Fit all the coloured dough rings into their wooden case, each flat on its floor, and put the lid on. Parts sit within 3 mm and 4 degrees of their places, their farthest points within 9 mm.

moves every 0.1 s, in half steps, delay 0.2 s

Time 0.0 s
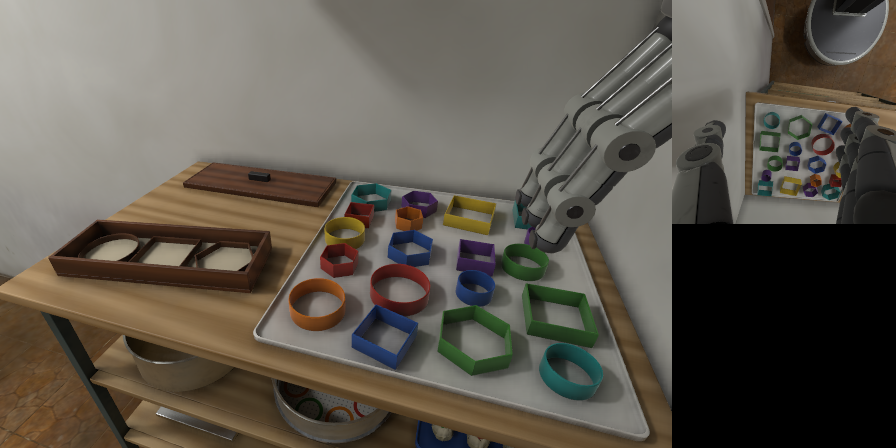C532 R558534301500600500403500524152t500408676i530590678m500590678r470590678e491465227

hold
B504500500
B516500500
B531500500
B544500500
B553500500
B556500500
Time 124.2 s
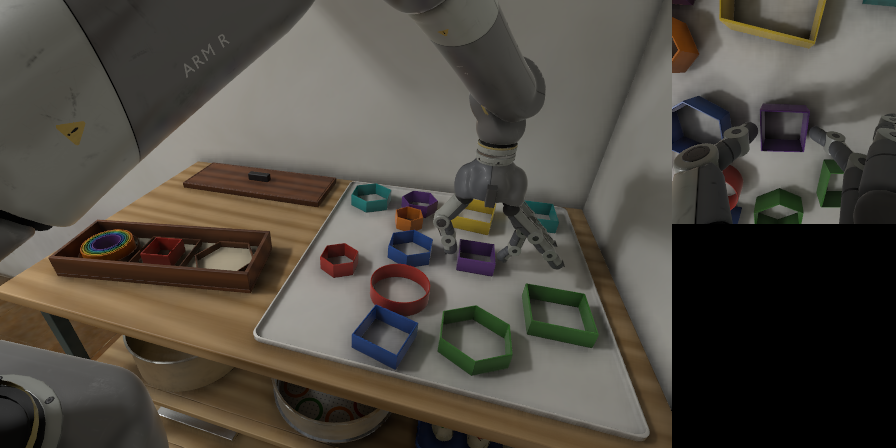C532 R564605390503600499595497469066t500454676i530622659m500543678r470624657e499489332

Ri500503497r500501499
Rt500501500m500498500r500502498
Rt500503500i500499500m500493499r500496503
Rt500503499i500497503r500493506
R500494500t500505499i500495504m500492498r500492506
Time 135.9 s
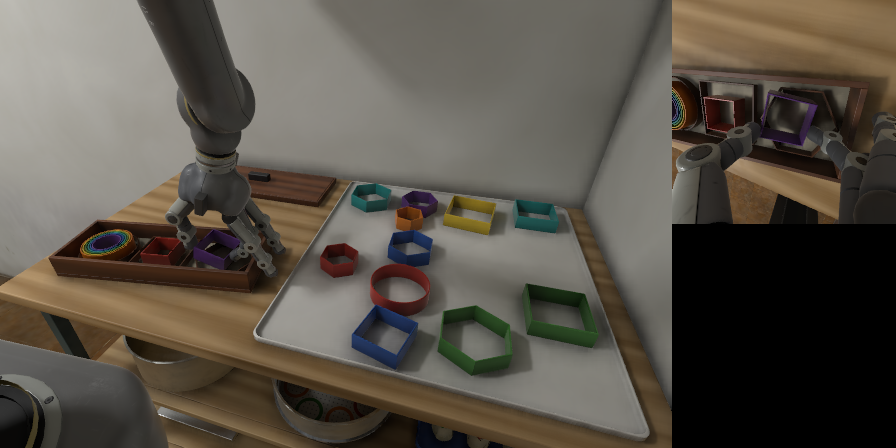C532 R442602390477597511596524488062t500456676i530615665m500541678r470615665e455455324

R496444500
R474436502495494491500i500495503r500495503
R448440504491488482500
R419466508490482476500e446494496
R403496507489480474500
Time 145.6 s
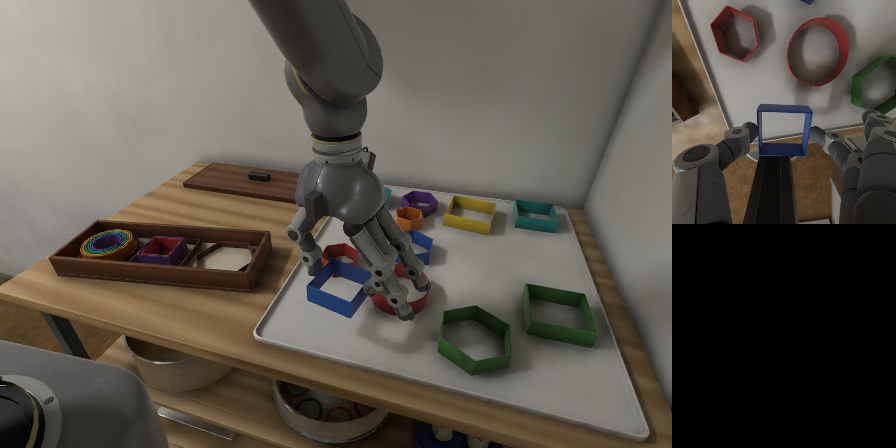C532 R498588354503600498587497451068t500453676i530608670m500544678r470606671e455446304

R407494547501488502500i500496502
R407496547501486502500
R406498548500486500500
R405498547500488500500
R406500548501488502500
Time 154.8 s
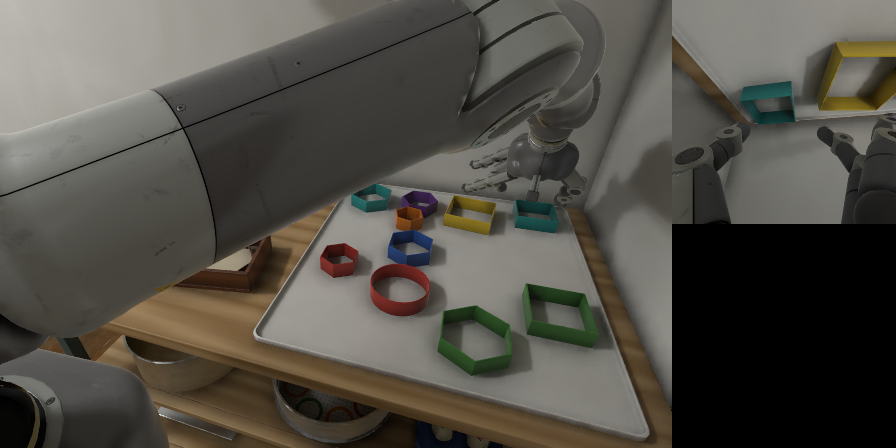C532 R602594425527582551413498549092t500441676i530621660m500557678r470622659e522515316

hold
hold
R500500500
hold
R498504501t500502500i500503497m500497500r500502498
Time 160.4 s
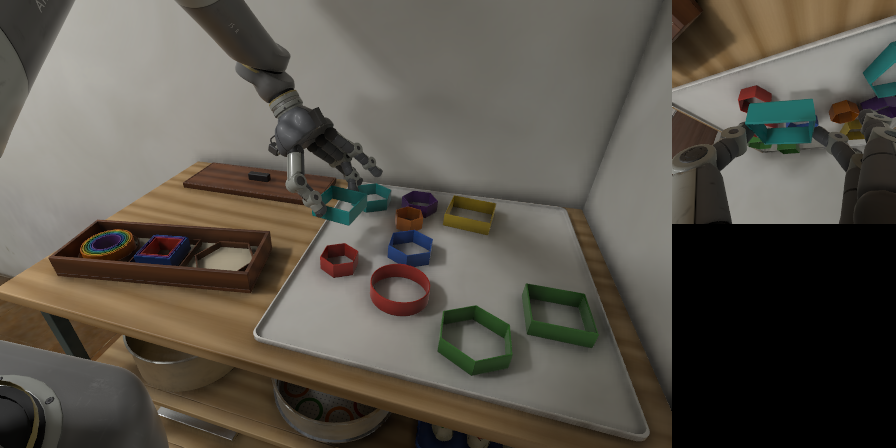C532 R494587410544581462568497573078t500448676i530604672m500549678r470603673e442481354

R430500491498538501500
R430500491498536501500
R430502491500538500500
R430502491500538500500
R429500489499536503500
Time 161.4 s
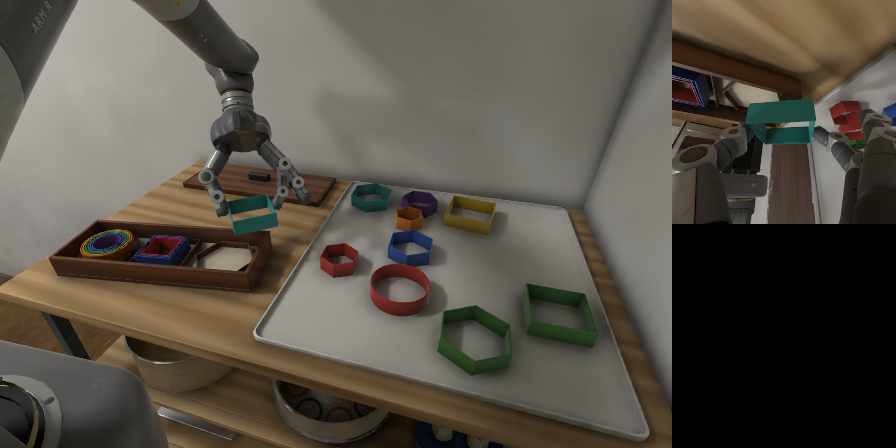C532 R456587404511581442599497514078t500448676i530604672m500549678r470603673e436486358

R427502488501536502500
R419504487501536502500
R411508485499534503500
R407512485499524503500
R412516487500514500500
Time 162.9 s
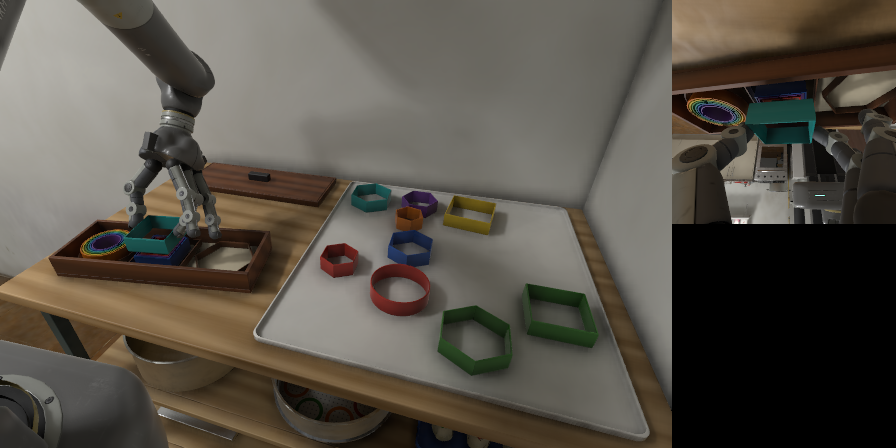C532 R415594398482581444595498467078t500448676i530604672m500549678r470603673e425483355

R499514498
R499514498
R500516500
R501520502
R502524499
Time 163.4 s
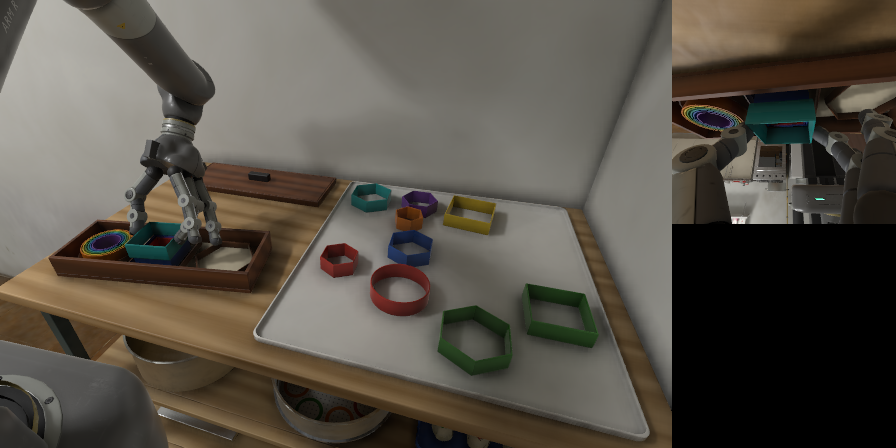C532 R415598398482580443595498468078t500448676i530604672m500549678r470603673e425486357

R502524499
R500520500
R500516500
hold
R500502500
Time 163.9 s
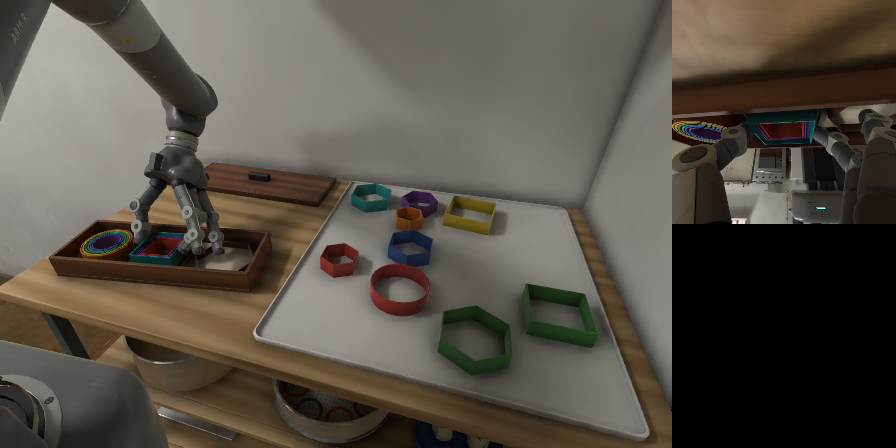C532 R415603398482580443595498468078t500448676i530604672m500549678r470603673e425489359

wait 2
Rt500504500i500499500m500495500
Rt500501500m500498500
Rt500499500i500501500m500501500
Rt500498500i500501500m500502500
Rt500496500m500503500
Rm500504500
Rt500497500
Rt500499500m500505500
hold
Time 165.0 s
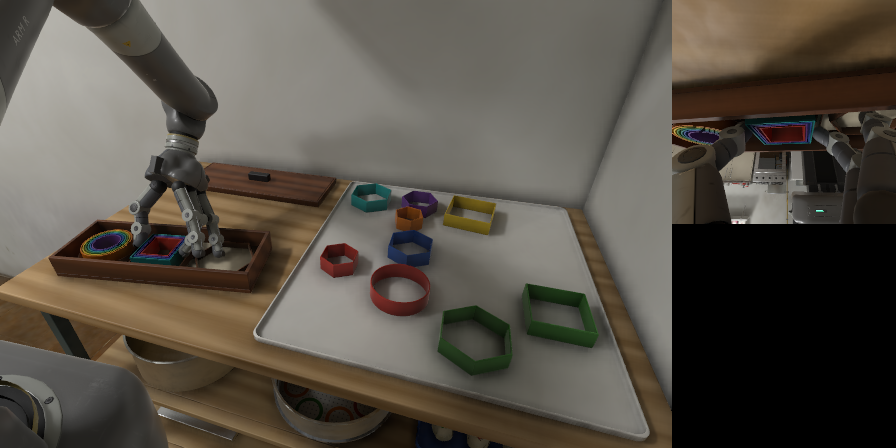C532 R415604398482580443595498468082t500445676i530604672m500550678r470603673e425489359

Ri500509494m500501500r500510494
R500498500i500514490r500516490
R500488500i500515489r500516489
R502474499t500495500i500513490m500504500r500512490
R512454496t500494500i500509493m500505500
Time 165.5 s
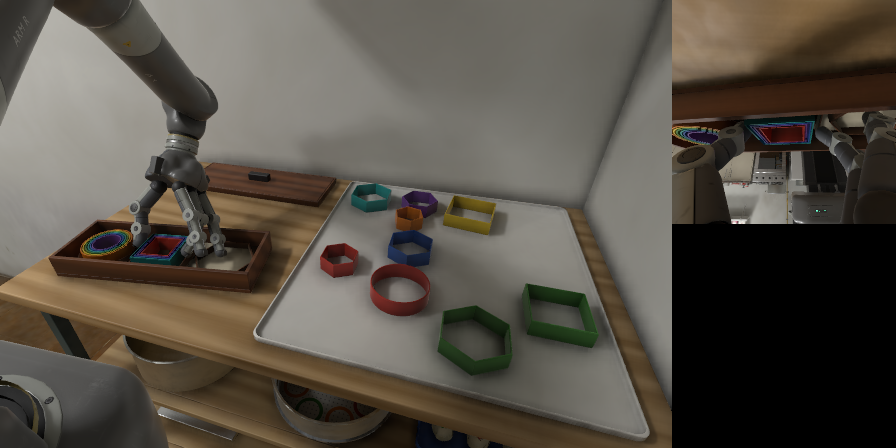C532 R415604398482580443595498468087t500444676i530610668m500554678r470610668e425489359

R529442492500498500500r500505496
R560450485502492499500
R586466479504486498500i500501499
R596478473508480498500r500505496
R598486472510474497500
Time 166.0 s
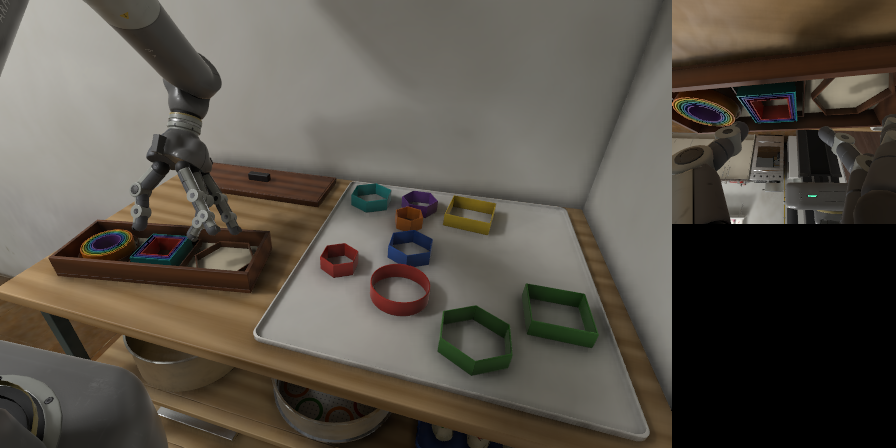C532 R422593396484581444595498470097t500439676i530624658m500559678r470620662e427481354

R598490472510470497500r500503497
R599492474512468496500
R599494474513468498500r500503497
R598494472513468498500
R601496473512468501500r500504496
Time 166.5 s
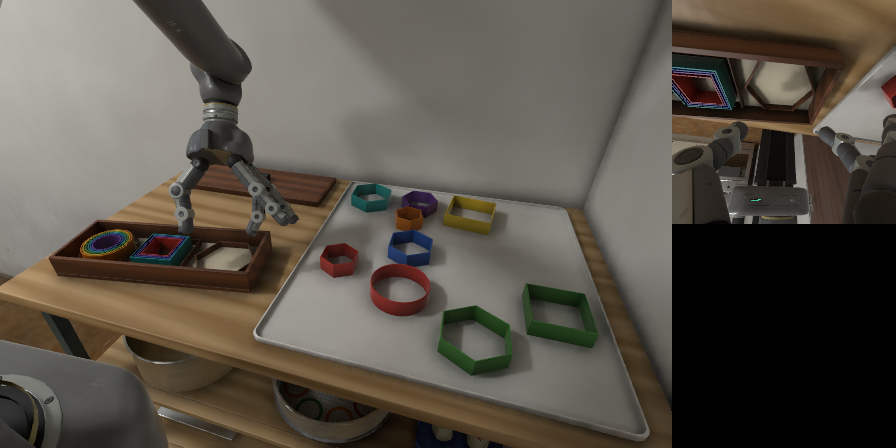C532 R450589389499586450600498494097t500438676i530624657m500559678r470622659e434471346

R601496473512468501500
R600498471512470501500
R600498471512470501500
R600498471513470503500r500503497
R600498471513470504500
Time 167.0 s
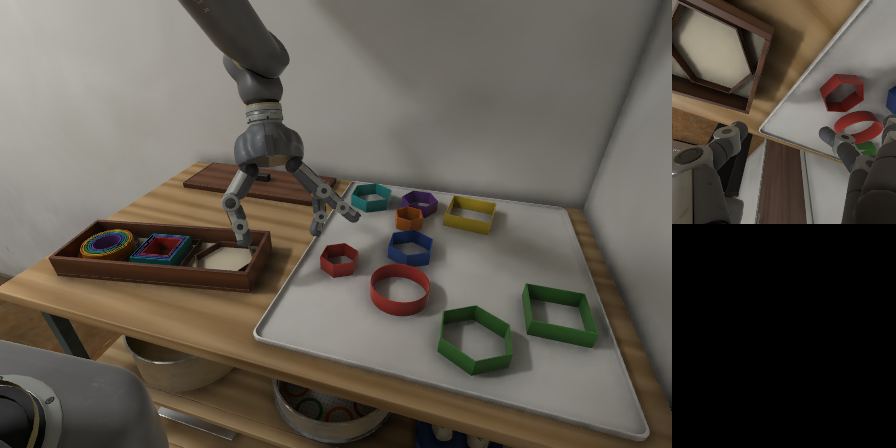C532 R478588382511592462597499524098t500438676i530624657m500559678r470622659e442463337

R600498471513470504500
R601500473511468503500r500505496
R601500473511468503500
R601500473510470506500r500504497
R603500472511470508500r500501499
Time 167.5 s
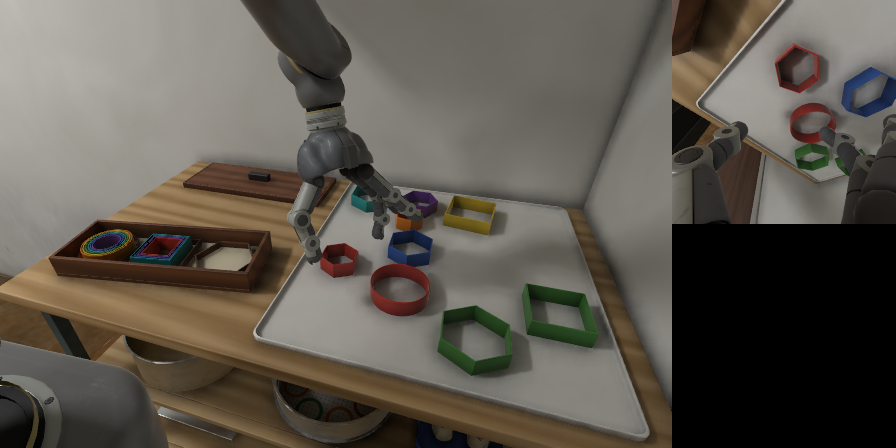C532 R508588374517596478584498554098t500438676i530624657m500559678r470623658e456457327

R603502472511470508500
R600502471511470508500r500499501
R603502472509470509500r500501499
R603504472509470509500
R603504472509470509500r500501499
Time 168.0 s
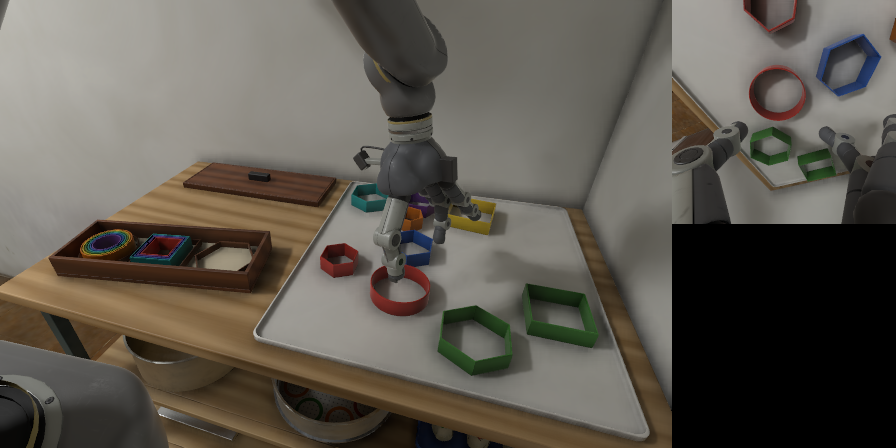C532 R534589367514599490567498574098t500438676i530624657m500559678r470624658e469458321

R603504472507468510500
R603506472505470511500e585542468
R603512474505474509500
R601514473505478506500
R587520478505484504500r500502498
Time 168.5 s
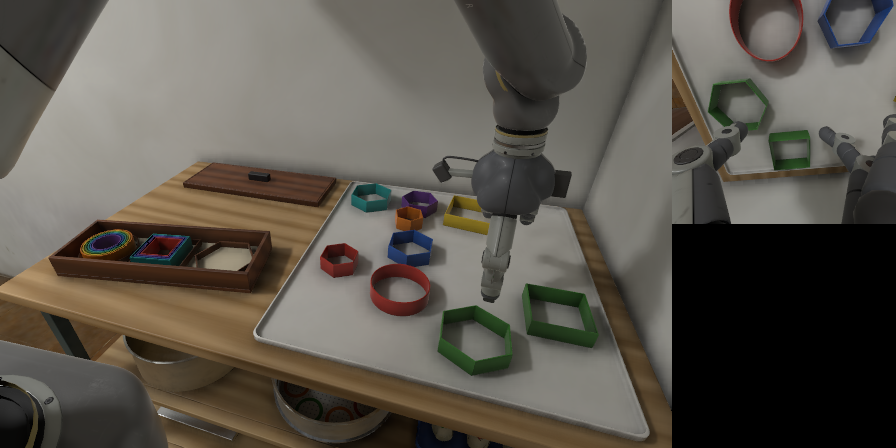C532 R562590360505600499543498590098t500438676i530624657m500559678r470623658e491466313

R575526480
R548530489500498500500
R521526496
R504514498
hold
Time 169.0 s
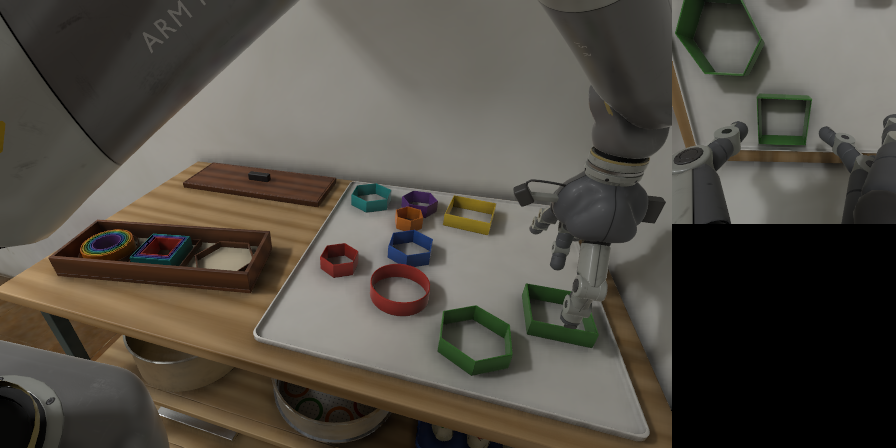C532 R584596354500600502531498595098t500438676i530624657m500559678r470623659e507481310

hold
hold
R498506501t500501500m500499500r500502498
R498514501t500504500i500497502m500494500r500500499
R500524500t500500499i500501500m500499500r500502498
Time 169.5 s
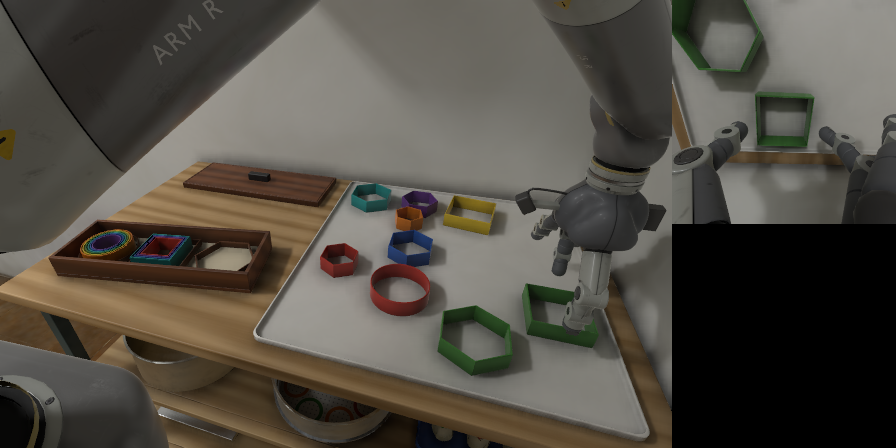C532 R584598354501600502531498595098t500438676i530624657m500559678r470623659e508482311

R500528500t500503500i500499501m500495500r500501499
R500524500t500499500i500502499m500502500r500503497
R500516500r500505496
R500508500
hold
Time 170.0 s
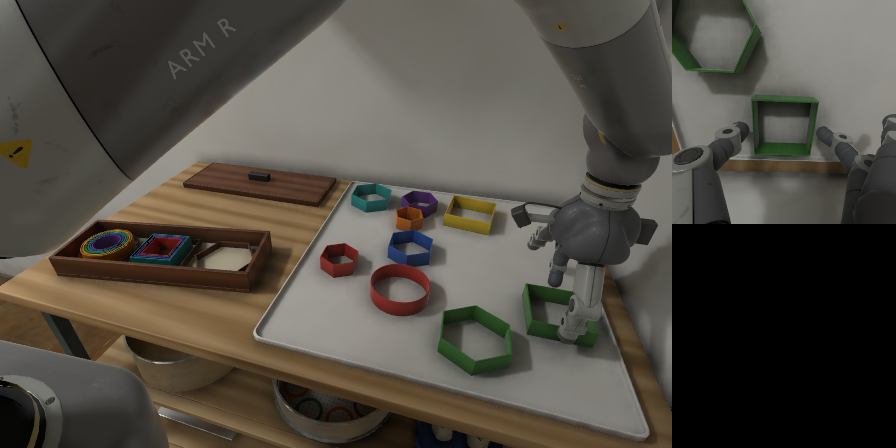C532 R584604354501600502531498595092t500440676i530624658m500555678r470620661e509484311

Rr500504496
Rt500505500m500495500r500502498
Rt500506500
Rt500510500
Rt500503500m500495500
Rt500498500m500498500
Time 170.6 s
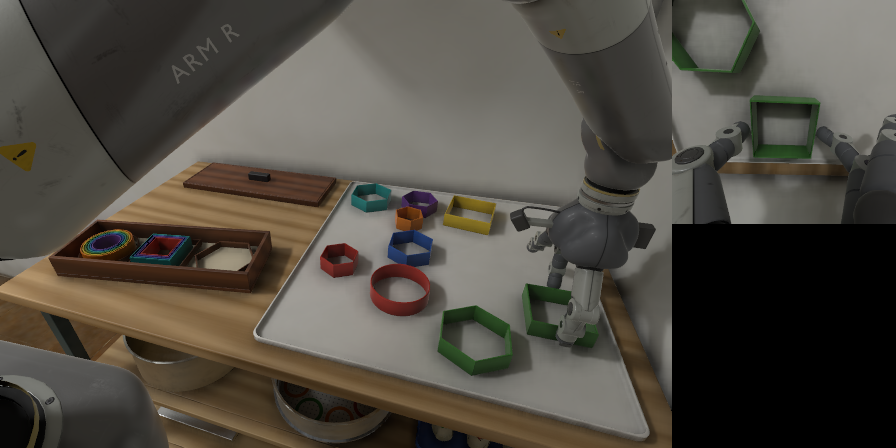C532 R584605354501600502531498595089t500442676i530625657m500555678r470622660e510485311

Rt500499500i500498501m500492500r500501499
Rt500502500i500494505m500491500r500497502
Rt500504500i500492506r500495504
R500494500t500506500i500492506r500495504
R500482500i500492506r500498502
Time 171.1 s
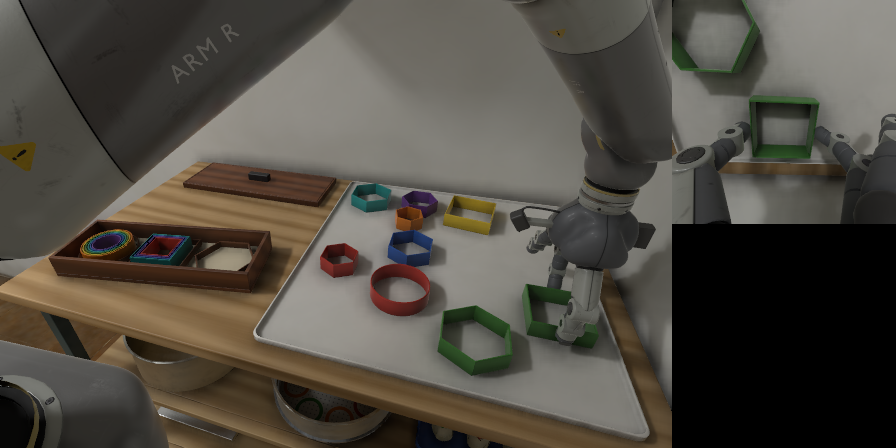C532 R584605354501600502531498595085t500443676i530622659m500551678r470620661e510485312

R496464500i500492505r500499500
R490446503i500492505
R468440507500502500500i500492505r500499500
R434450516500506500500i500494504m500493499r500494504
R409464524500512500500i500495503r500492505
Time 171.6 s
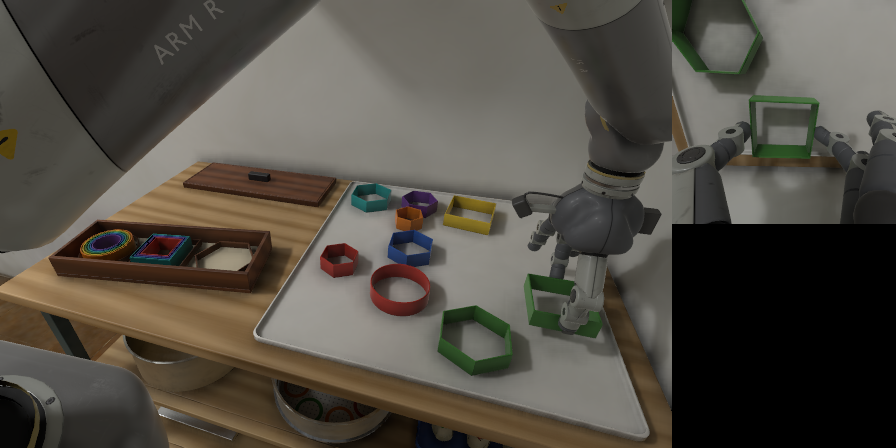C532 R583598354501600502531498595084t500444676i530610668m500551678r470612667e507481311

R398476525501520502500
R398486525499524503500
R400490524498526501500t500505500i500499501r500497501
R398492525498528501500
R397492526501528502500
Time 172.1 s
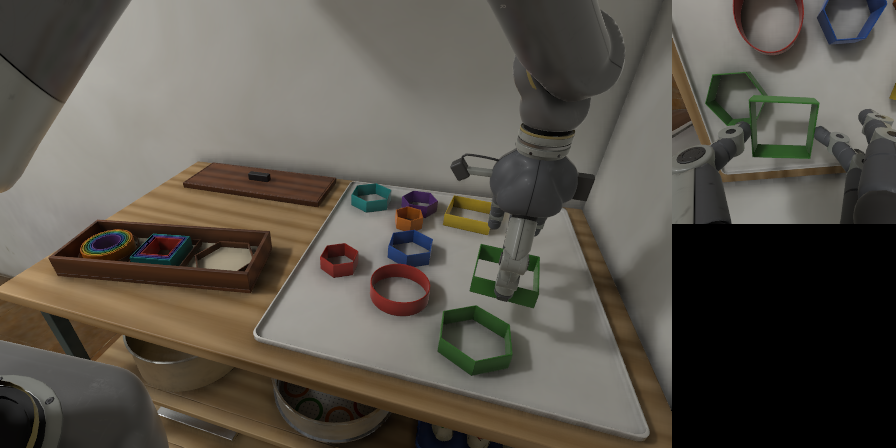C532 R560589360501600503545497589084t500444676i530603672m500551678r470605671e491465311

R397494523501526502500
R397496523498526501500
R397496526498528501500
R399496527500528500500
R398496525501526502500
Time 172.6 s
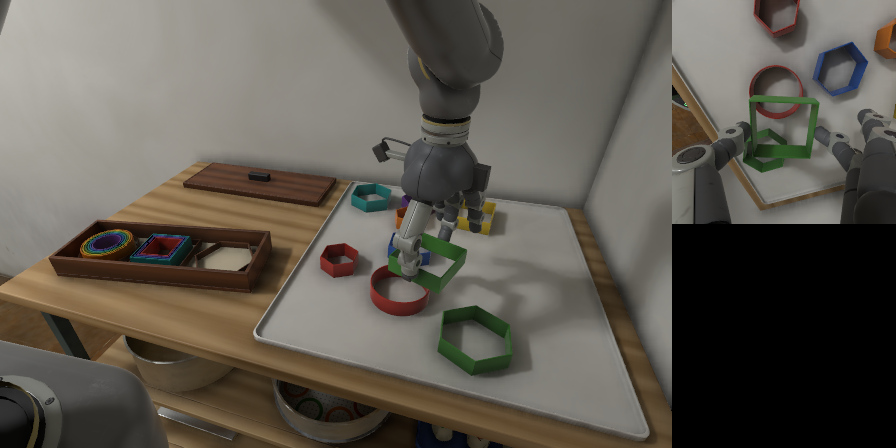C532 R532587367502600502566497575084t500444676i530603672m500551678r470603672e474456313

R398498525499526503500
R398500525498526501500
R397500526500528500500
R397498526501528502500
R397498523499526503500
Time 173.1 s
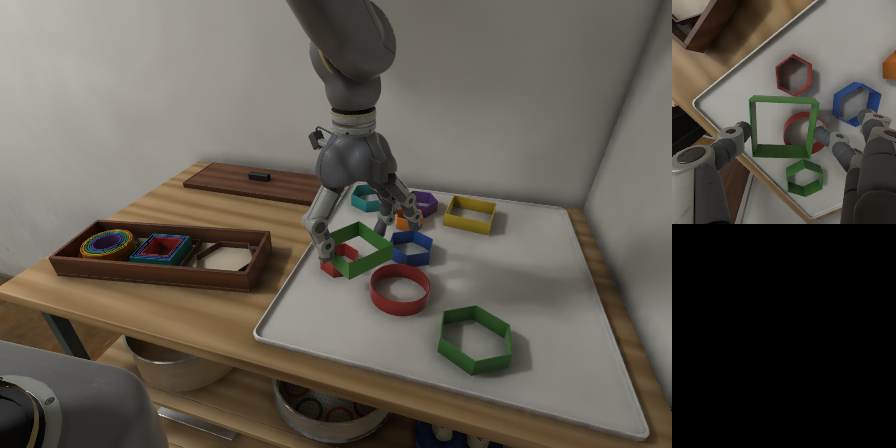C532 R503586374503600501584497555084t500444676i530603672m500551678r470603672e459451313

R398500525499526503500
R397500526500528500500
R398500525500528500500
R398502525501526502500
R398502525501526502500
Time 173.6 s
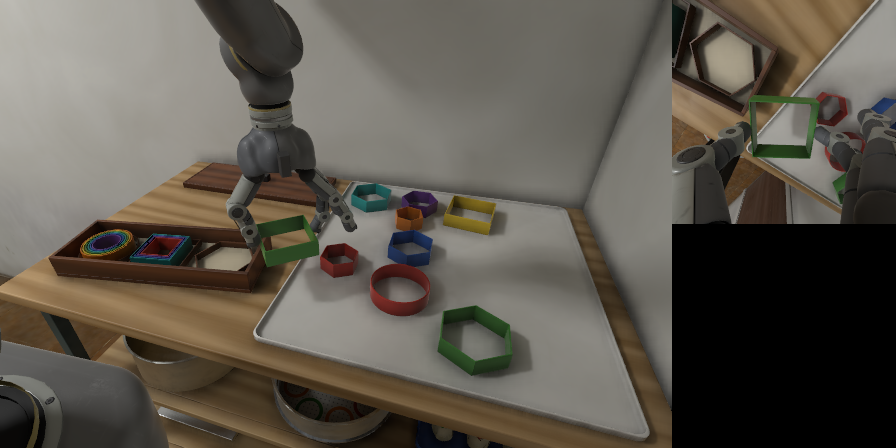C532 R472586382503600500596497528084t500444676i530603672m500551678r470603672e445449314

R398502525500528500500
R398502525500528500500
R398504525501526502500
R398504525501524502500
R398506525501522502500
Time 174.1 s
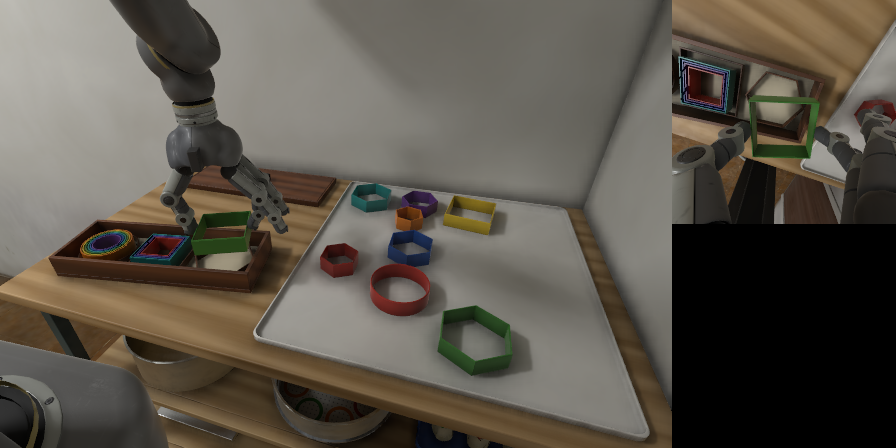C532 R446587388503600500600497505084t500444676i530603672m500551678r470603672e436449317

R402512523500516500500e468514525
R412516521500510500500
R435520518
R463522510501502502500
R484516504
